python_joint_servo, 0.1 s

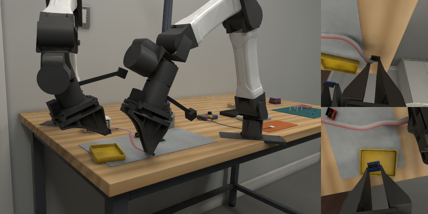R joints 21 23 96 70 71 67, 324 -101 67, -24 26 -94, 74 67 -1, 24. L joints 45 18 104 33 88 -9, 346 18 35, 26 -32 -91, 81 59 3, 16. Camera 973 111 252, -98 -11 -18, -12 99 4
right.servo_j([0.359, 0.396, 1.675, 1.214, 1.238, 1.170])
right.gripper.move(0.024)
left.servo_j([0.778, 0.313, 1.824, 0.578, 1.529, -0.155])
left.gripper.move(0.016)

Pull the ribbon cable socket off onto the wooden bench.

right.servo_j([0.378, 0.406, 1.675, 1.192, 1.279, 1.191])
right.gripper.move(0.014)
left.servo_j([0.778, 0.334, 1.854, 0.528, 1.529, -0.157])
left.gripper.move(0.006)
